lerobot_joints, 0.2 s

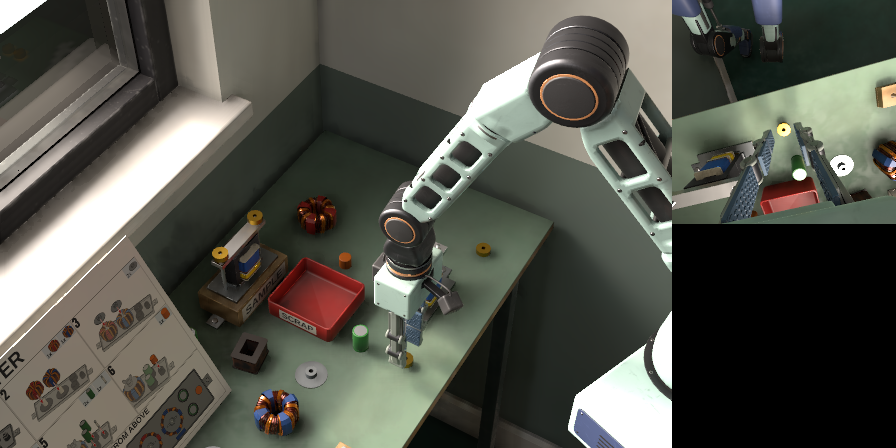R joints -35 32 -5 122 6 27 5, 380 206 811, 0 0 -100, -35 94 0, 37. Torso joints 328. Camera -369 867 2120, 56 -40 -72, -61 -80 -3
{"j1.pos": -34.6, "j2.pos": 32.1, "j3.pos": -4.8, "j4.pos": 121.6, "j5.pos": 5.8, "j6.pos": 26.6, "j7.pos": 4.9, "grip.pos": 27, "t1.pos": 327.7}

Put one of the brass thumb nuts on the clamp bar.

{"j1.pos": -34.0, "j2.pos": 32.1, "j3.pos": -4.4, "j4.pos": 121.6, "j5.pos": 6.0, "j6.pos": 26.5, "j7.pos": 4.4, "grip.pos": 27, "t1.pos": 327.7}
